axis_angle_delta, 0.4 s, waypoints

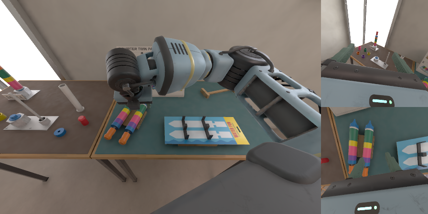R 531 -70 160, 38 -14 -91, -35 -94 0, 60. L 401 496 394, 97 22 -7, 22 -97 -8, 110. Base. Head -22 45. Camera 216 -31 463, 65 -27 -71, -38 -93 0

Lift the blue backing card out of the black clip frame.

right position: -1.6 -0.3 2.2; rotation: -0.10 0.13 0.99 3.9
left position: 0.0 0.0 0.0
base: 0.0 0.0 0.0
